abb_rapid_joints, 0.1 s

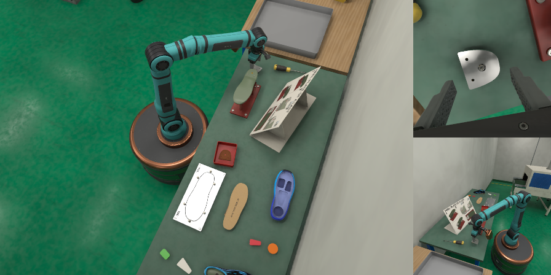R joints -39 2 105 0 73 -125, 528 378 71, 0 0 -100, -27 -96 0, 73. Base. Camera 750 -811 1588, -21 38 -90, 95 31 -9
MoveAbsJ [-39.0,1.6,105.3,-0.1,73.2,-125.1], vmax, fine, tool0;
g_MoveTo 73.2;
Set_base [0.0,0.0,0.0];

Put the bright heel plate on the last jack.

MoveAbsJ [-39.0,1.7,106.6,0.1,71.2,-125.1], vmax, fine, tool0;
